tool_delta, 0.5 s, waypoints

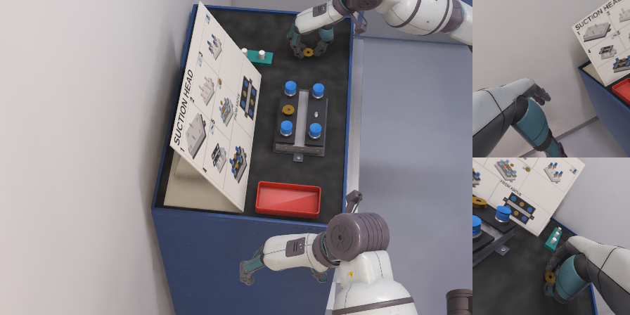R 172 1507 1327, -2 100 1, -99 -2 12, 20, tips 21 38 153, 35 80 155, 8 76 154. L 75 1348 602, 0 100 0, 100 0 -8, 119, tips 22 14 152, 30 -130 154, 6 -130 154. Base. Camera 2489, -1 84 55, 100 2 0

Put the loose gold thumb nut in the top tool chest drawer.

R500500500500500500510t500494500i500507500m500506500 L500500500 B500500500
